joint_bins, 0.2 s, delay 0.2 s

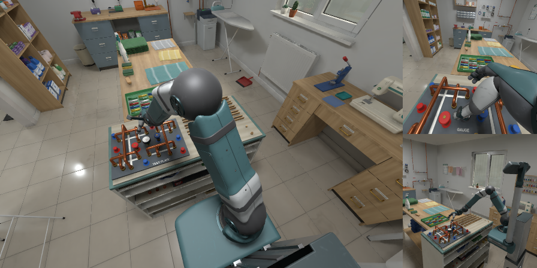R joints -22 28 112 -10 50, 623 260 204, 16 56 -81, 96 -28 0, 83, tips 15 -3 124, 24 96 126, 6 95 125. Torso joints 727. Base. Head -21 51. Camera 11 146 792, 58 -22 -78, -35 -94 0

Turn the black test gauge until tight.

done
